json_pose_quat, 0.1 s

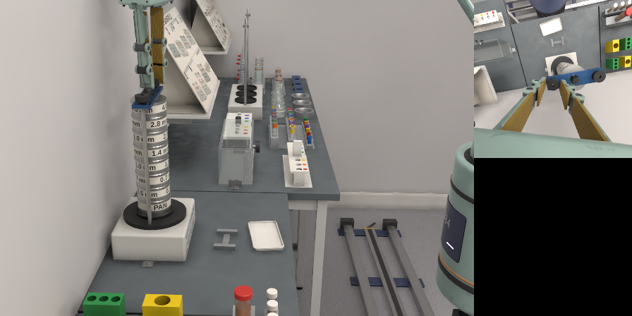R 837 -95 400, 0 0 -100, 32 95 0, 39. Camera 594 1161 703, 3 -93 -37, -100 -4 0
{"arm": {"position": [0.837, -0.095, 0.400], "rotation": [0.001, -0.161, -0.987, 0.002], "gripper": 0.039}}

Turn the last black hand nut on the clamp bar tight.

{"arm": {"rotation": [0.001, -0.162, -0.987, 0.002], "gripper": 0.021}}
